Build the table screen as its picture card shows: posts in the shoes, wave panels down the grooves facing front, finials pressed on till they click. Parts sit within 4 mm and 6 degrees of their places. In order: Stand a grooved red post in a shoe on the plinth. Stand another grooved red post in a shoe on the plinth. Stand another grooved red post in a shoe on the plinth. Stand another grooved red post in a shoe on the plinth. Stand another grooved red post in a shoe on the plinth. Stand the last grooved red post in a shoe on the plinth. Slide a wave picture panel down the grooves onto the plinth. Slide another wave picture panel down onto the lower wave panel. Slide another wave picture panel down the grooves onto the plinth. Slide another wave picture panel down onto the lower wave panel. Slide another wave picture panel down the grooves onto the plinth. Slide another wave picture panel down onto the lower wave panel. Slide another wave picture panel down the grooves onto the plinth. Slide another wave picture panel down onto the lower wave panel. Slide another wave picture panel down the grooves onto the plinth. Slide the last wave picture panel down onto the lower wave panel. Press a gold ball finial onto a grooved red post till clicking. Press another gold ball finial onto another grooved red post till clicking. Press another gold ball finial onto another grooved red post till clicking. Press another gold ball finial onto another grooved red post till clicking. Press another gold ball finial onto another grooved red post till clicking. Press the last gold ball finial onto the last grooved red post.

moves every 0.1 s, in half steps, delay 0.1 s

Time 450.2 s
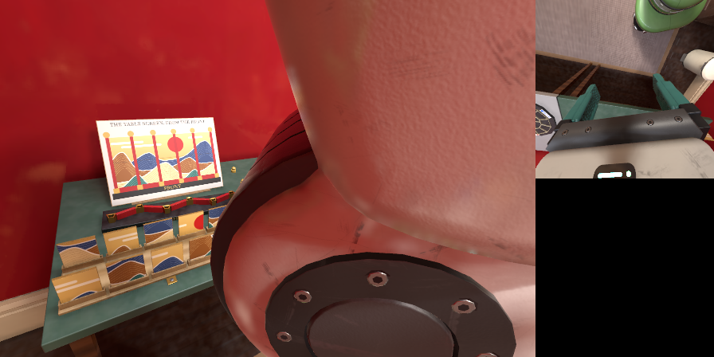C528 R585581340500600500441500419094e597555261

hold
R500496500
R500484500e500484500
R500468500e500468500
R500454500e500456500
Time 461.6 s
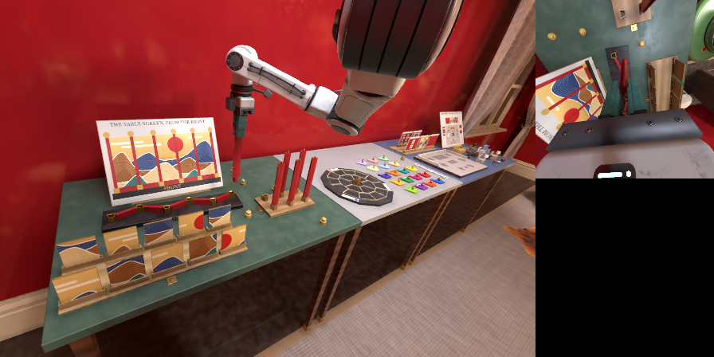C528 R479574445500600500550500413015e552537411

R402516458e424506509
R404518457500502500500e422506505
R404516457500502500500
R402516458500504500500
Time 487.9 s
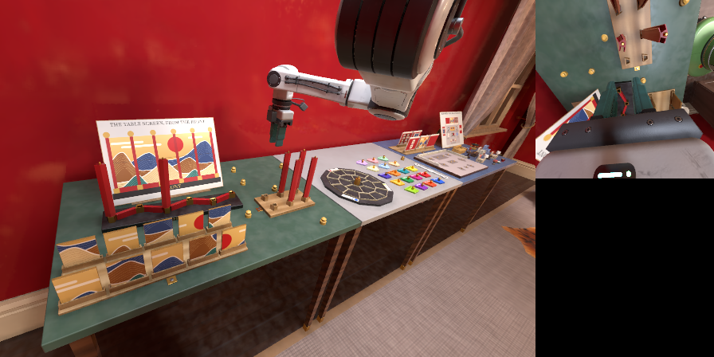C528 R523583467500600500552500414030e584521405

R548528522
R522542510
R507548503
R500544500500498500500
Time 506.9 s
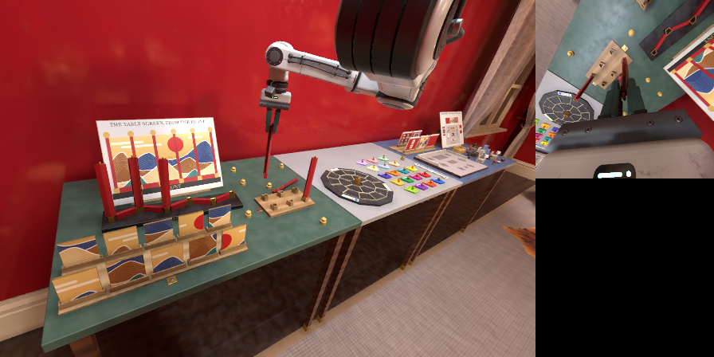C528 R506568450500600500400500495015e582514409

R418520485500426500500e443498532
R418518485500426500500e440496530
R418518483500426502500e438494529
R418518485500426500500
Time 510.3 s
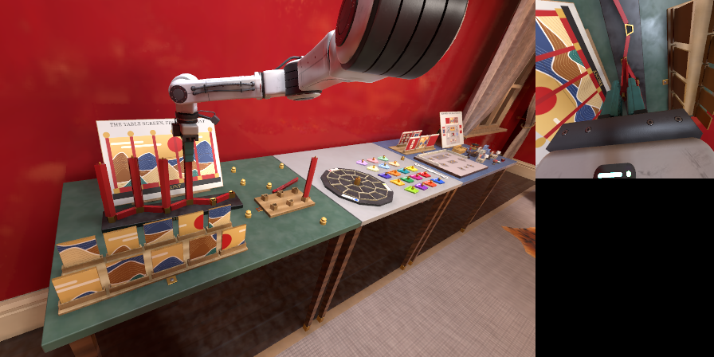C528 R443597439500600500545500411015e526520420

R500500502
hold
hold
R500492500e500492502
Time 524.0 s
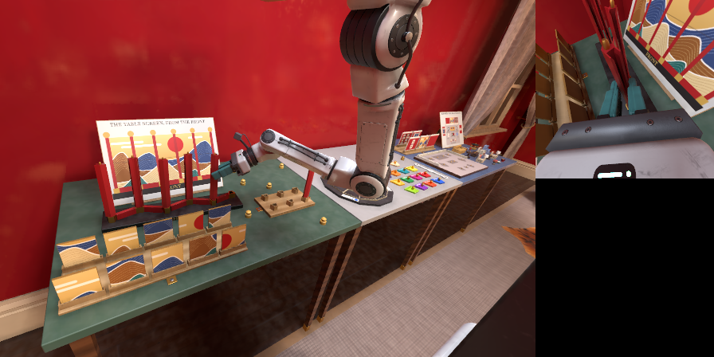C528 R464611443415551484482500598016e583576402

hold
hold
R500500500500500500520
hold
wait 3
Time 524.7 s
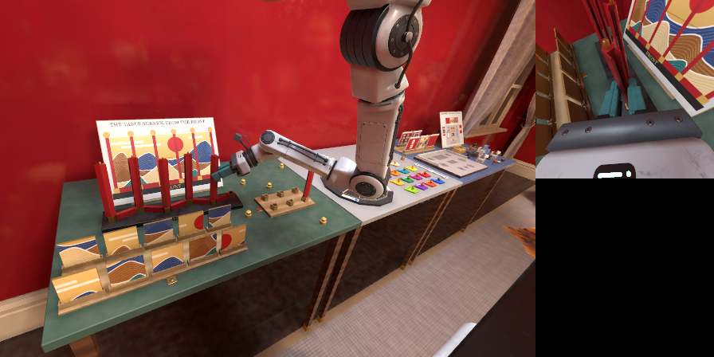C528 R464611443415551484482500598022e583576402

hold
R502498502
R512492502
R527482506
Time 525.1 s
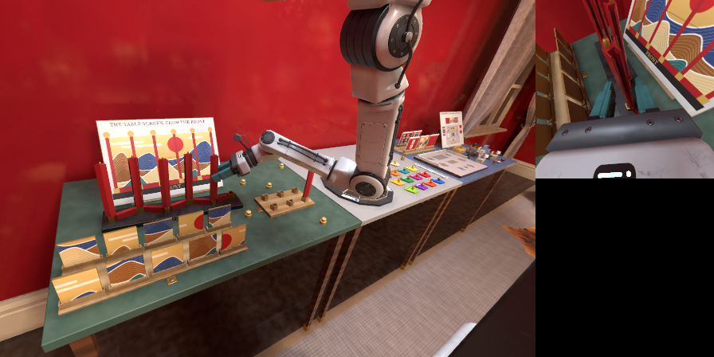C528 R464611443415551484482500598036e584576402

R550470510
R571460512499498496494
R586456518502494488500
R593458521504492477500
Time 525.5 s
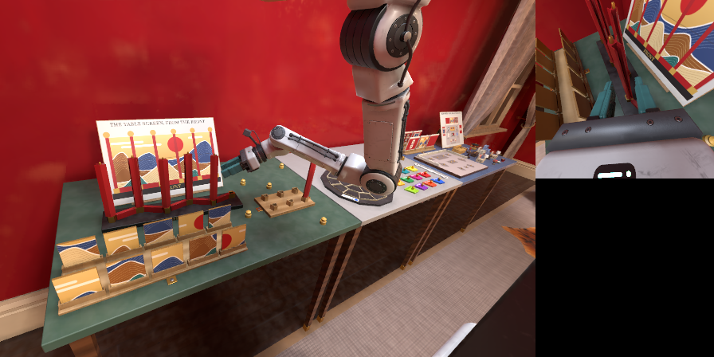C528 R476604445417553484481500598036e596570403

R595462522507488470500
R595464522509486468500
R593464525508486466500
R593464525510486466500
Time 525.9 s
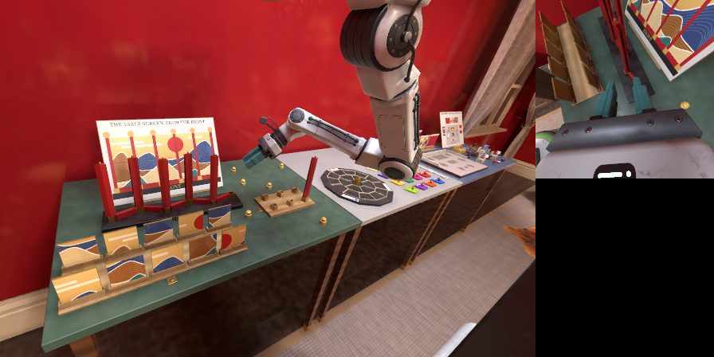C528 R497596450431570481473499596030e608558412

R595464524510486466500
R595464524510486466500
R596464526513486467500
R596464526513486467500
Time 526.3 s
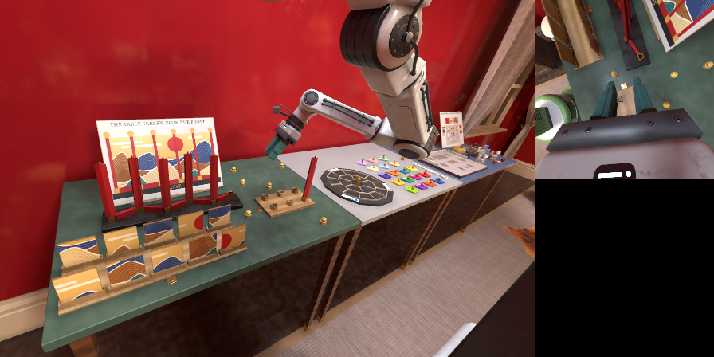C528 R517589455453586482463500593030e618543419

R596466528513488467500
R594472529515488467500
R594482529517488467500
R594490527517488469500
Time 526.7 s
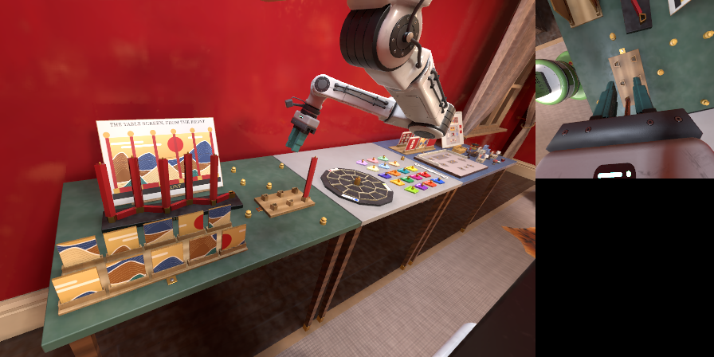C528 R537582461476596488455499589030e625529422

R592500527515488471500
R583510524514490473500e521460492
R558530517511494480500
R530546509506498489500
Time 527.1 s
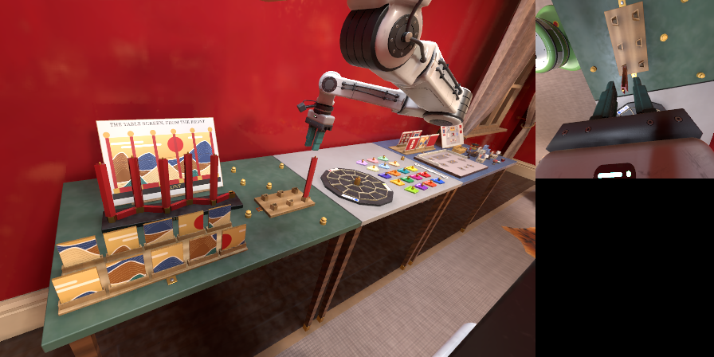C528 R556583466496600498448500585030e630522420

R511554502
R502552502502500498500
R498542500
R500532500
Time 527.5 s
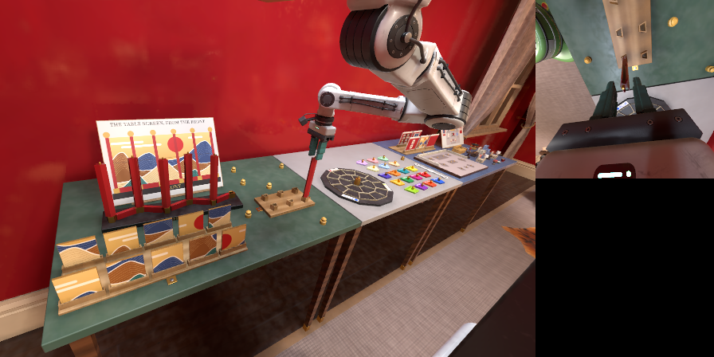C528 R558594467500600500448500585030e628527419

R500518498
hold
hold
hold
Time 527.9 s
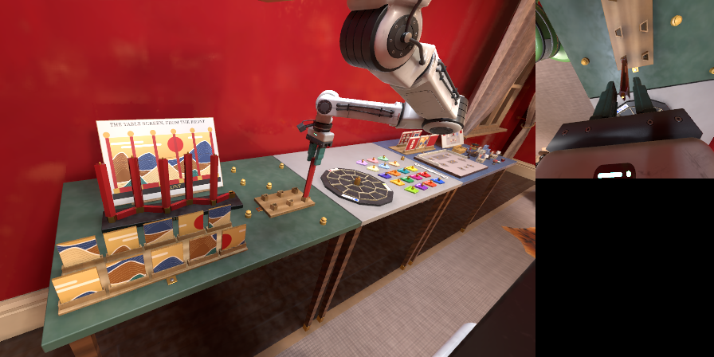C528 R558598467500600500448500585030e628529418

hold
R500500500500500500470
hold
hold
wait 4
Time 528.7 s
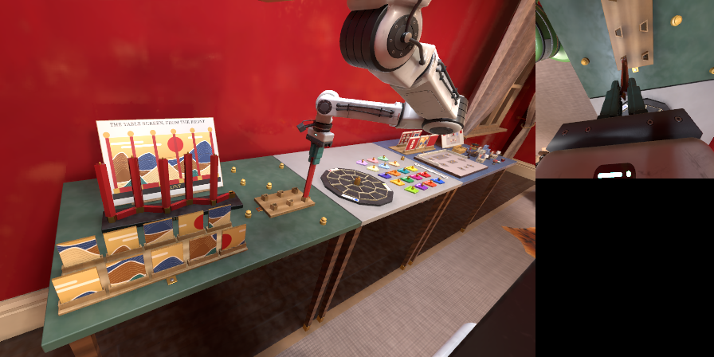C528 R558598467500600500448500585015e628529418

hold
R500490500
R500476500e505482505
R500450500500498500500e510468509
R496420499500496500500e511456514
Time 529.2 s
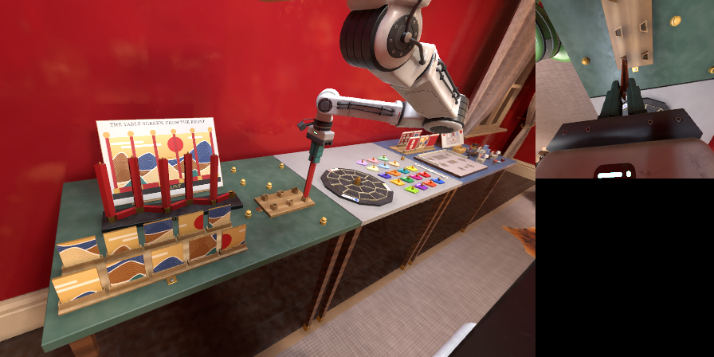C528 R558594467500600500447500585015e629525419

R484406499500482500500e507448527
R465406496500460500500e495442545
R448424495498442500500e485446557
R438452492498432500500e472458564
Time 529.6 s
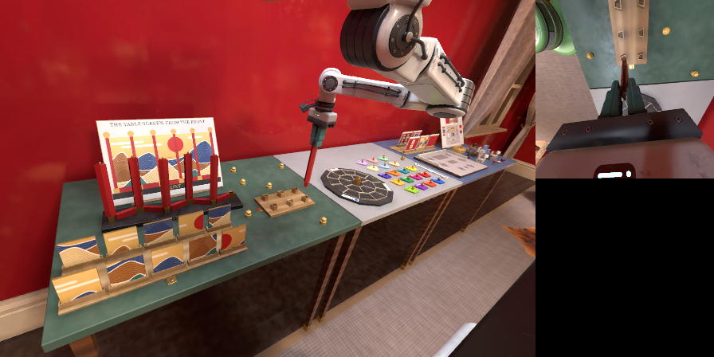C528 R553575466500600501431500573015e628514427

R434478491500426500500e462474563
R434494493500424500500e459484560
R434504493500426500500e453490559
R434508493500426500500e452496555
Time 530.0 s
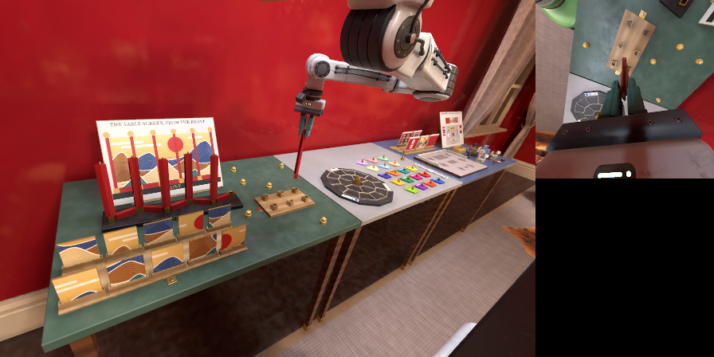C528 R539571465500600500404500527015e620510441

R434512491500426502500e450496551
R434512491500426500500
R434512491500424500500
R434512491500424500500
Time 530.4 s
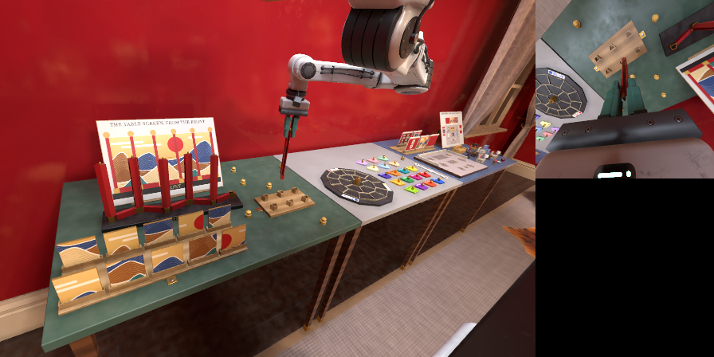C528 R525574463500600500404500472015e608508452

R434514493500426500500
R434512493500426500500e436490543
R434512491500424502500e436488539
R434512493500424502500e433490536
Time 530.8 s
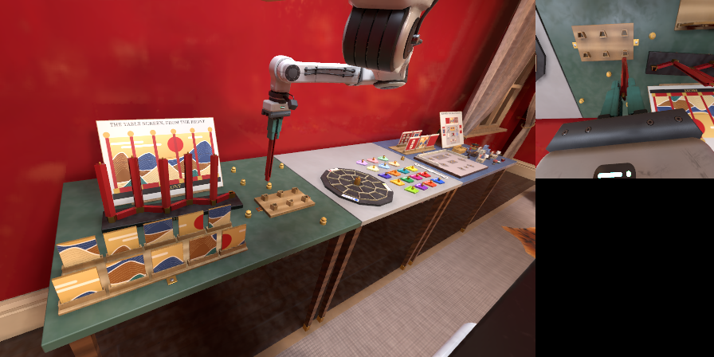C528 R511577462500600500433500426015e594507461

R434512493500426500500e431492534
R434512491500426500500e428492530
R434512491500426500500e429496526
R434512491500426500500e429490524
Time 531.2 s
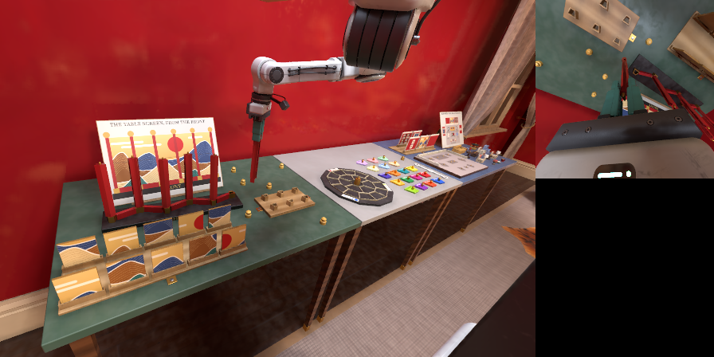C528 R496580460500600500482500402015e579505468

R436512491500426500500
R438510492500428500500
R448514495500442502500
R469520497500464502500
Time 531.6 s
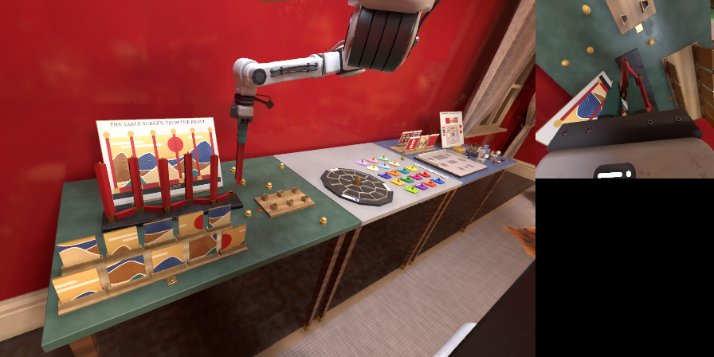C528 R483582458500600500535500406015e564504471

R488518498500484500500
hold
hold
hold
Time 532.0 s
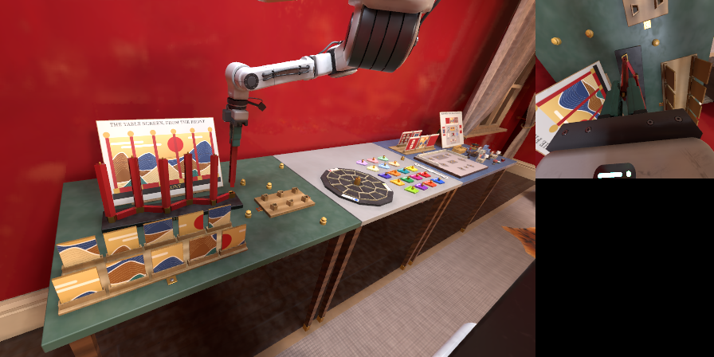C528 R480585458500600500545500411015e562506471

hold
hold
R502512498
R501522496498498502500
R501526496
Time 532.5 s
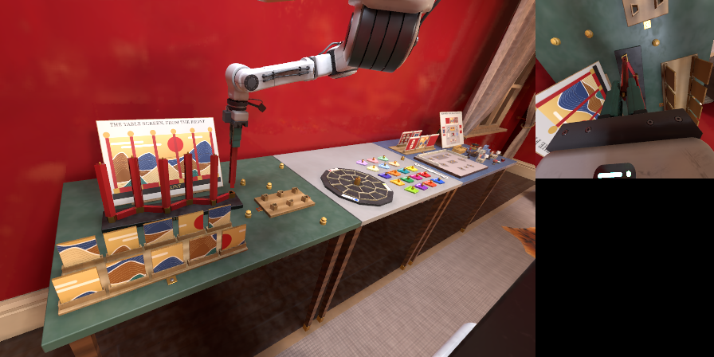C528 R480588458499600499545500411015e563507471

R502526498500500500500
R500526500
R500526500
R500526498e496508499
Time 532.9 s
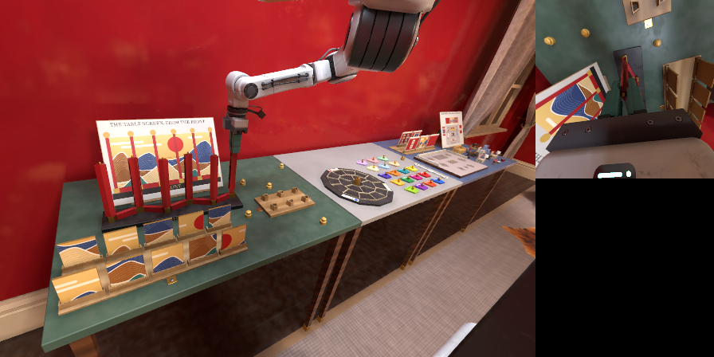C528 R480593457500600499545500411015e562511470

R500526498e498508498
R500514500
hold
R500500500
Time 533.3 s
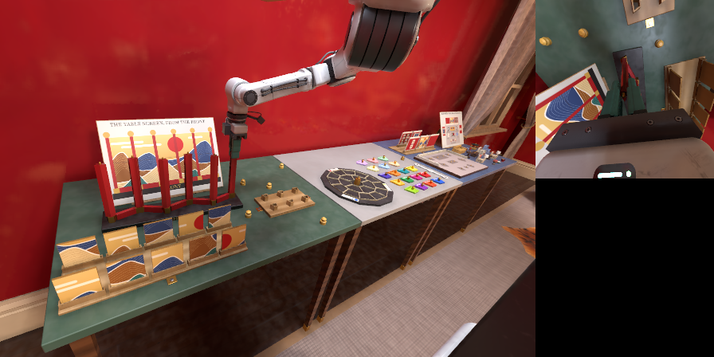C528 R480597457499600500545500411015e562512470

hold
hold
hold
R500500500500500500512
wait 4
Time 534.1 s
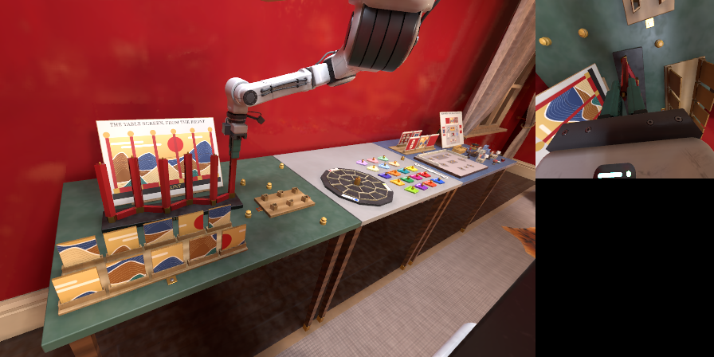C528 R480597457500600499545500411023e562512470

hold
R500492498
R500480498
R502456500
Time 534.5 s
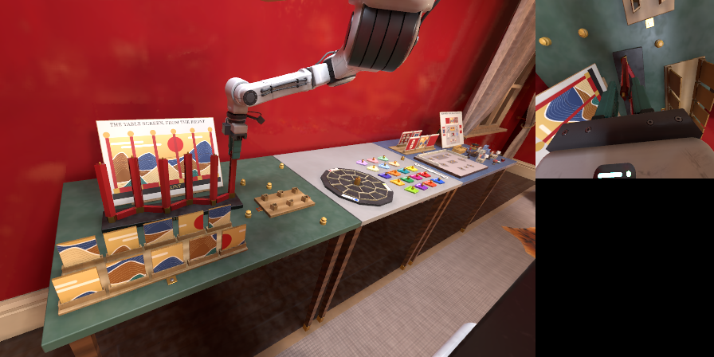C528 R480596457499600499545500411027e562511470

R502428500
R499410492
R496406478e499440508
R494426454500498500494
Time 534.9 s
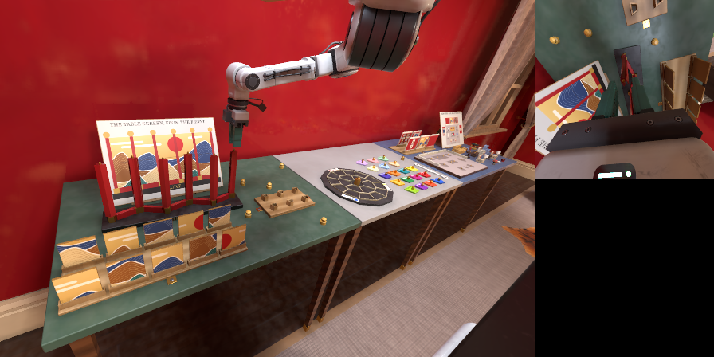C528 R480580456499600500545500411027e563501472

R492462428
R489500413
R488530407500496498500
R490546404
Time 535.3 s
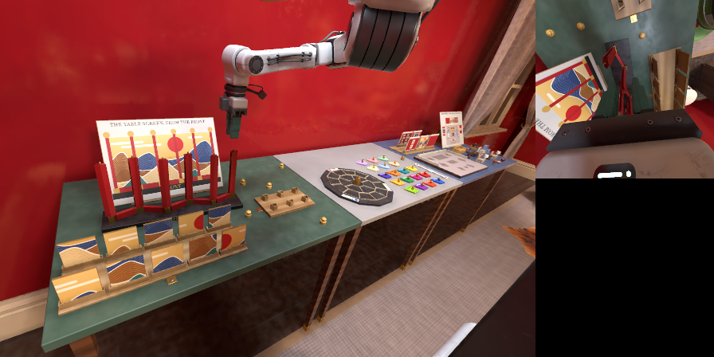C528 R478575441499600500546500411021e556502472

R488552405
R488552407500498502500
R488552407500496502500e438554484
R490552406500496500500
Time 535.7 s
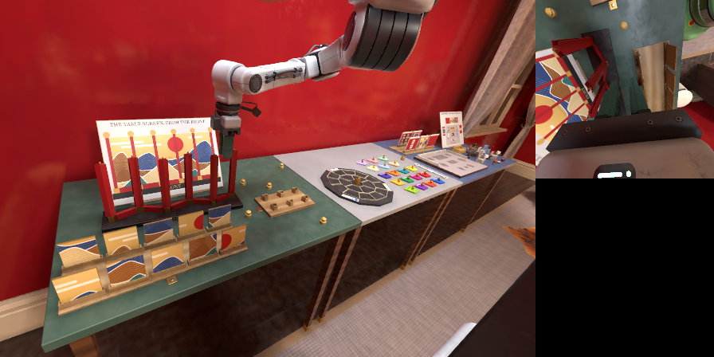C528 R476586421500600500548500412021e543514470

R490554406
R488554407500498500500
R488552407
R490552406500496500500
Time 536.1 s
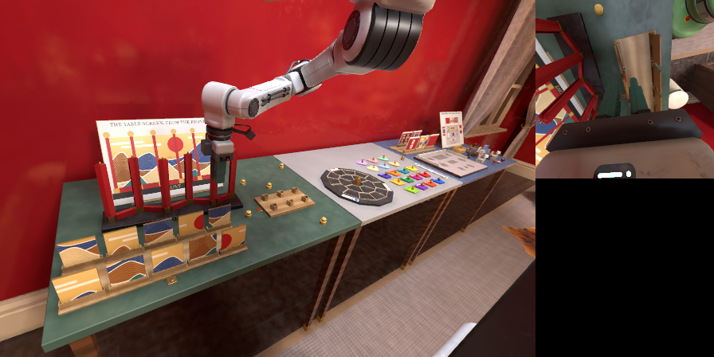C528 R473597401500600500550500413021e528528463

R491554408
R489552413
R490548418498498502500e449548448
R494544438
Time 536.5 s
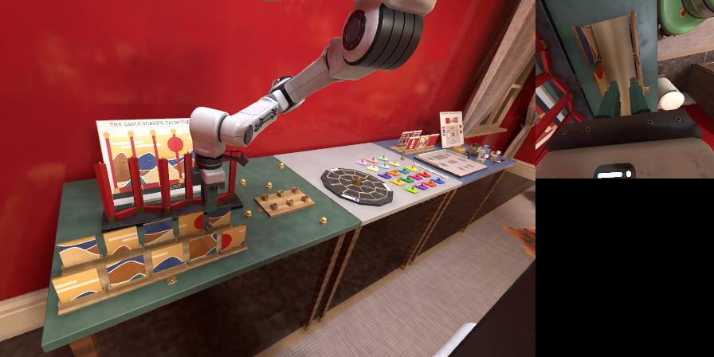C528 R471608382500600500551500414021e516540452

R497536468500498500500
R498524488
hold
hold
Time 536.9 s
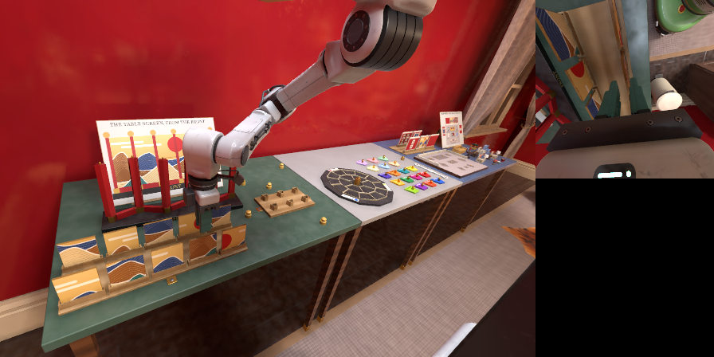C528 R470615375500600500552500415021e514544448

R500500500
hold
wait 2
R502508500
R502518500
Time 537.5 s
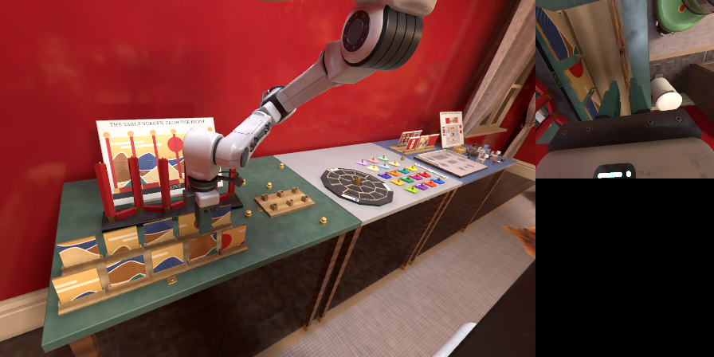C528 R470616375500600500552500415021e514544448

R502530498
R502538498
R500536500
R500524500
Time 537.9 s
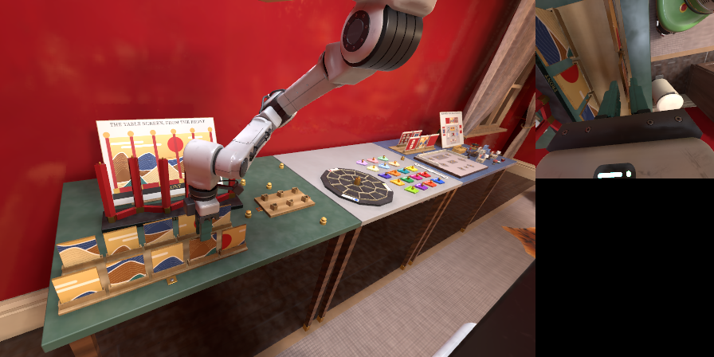C528 R470623375500600500552500415021e515547446

R500512500
hold
hold
R500500500500500500479
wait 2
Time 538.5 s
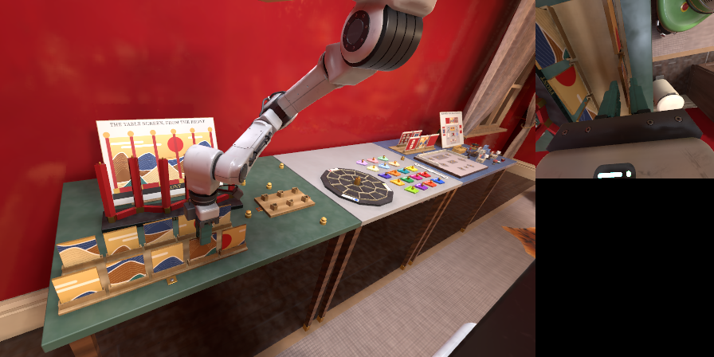C528 R470625375500600500552500415021e515547446

hold
hold
hold
hold
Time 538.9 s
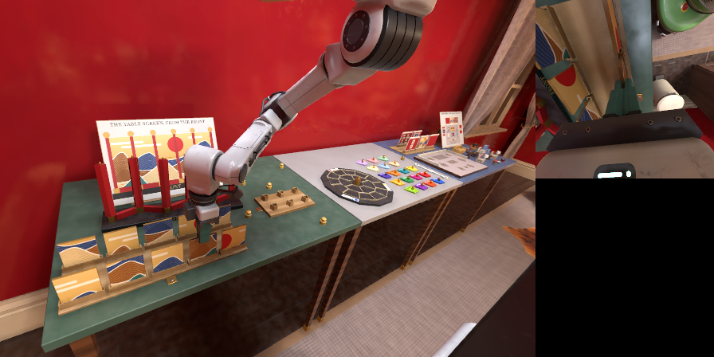C528 R470625375500600500552500415004e515547446

hold
R500484500
R500464500
R496436503e490472516
R489412506498498500500e485460521
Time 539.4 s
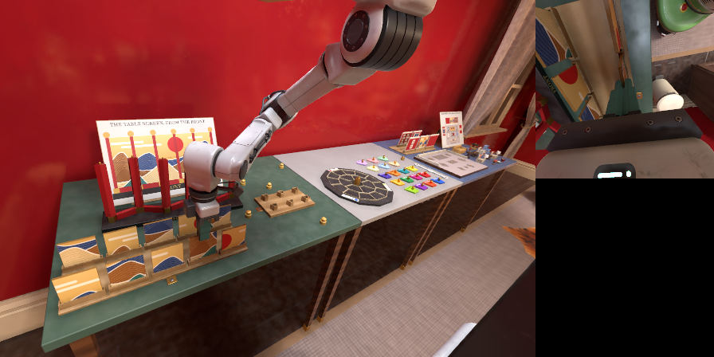C528 R470620375500600500552500415004e514545447

R472402515498496502500e480452524
R455406524500496502500e475448522
R435420535500494500500
R422434542498492500500
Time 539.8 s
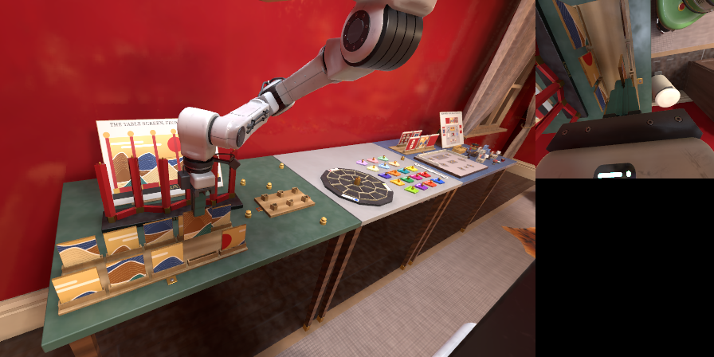C528 R463600379499600499555500416004e510534452

R413446547496490503500
R411450548497490505500
R409452548499490504500e470450505
R409452550499490504500
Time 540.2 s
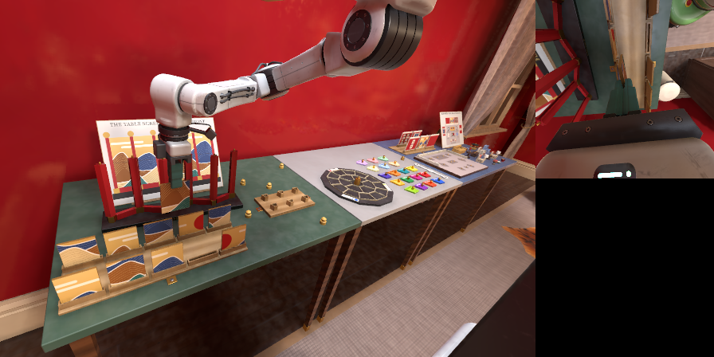C528 R445589389497600497560499420004e504524454

R411450549499490504500
R411450548499490504500
R409450548498492502500
R411452549496492503500e463458486
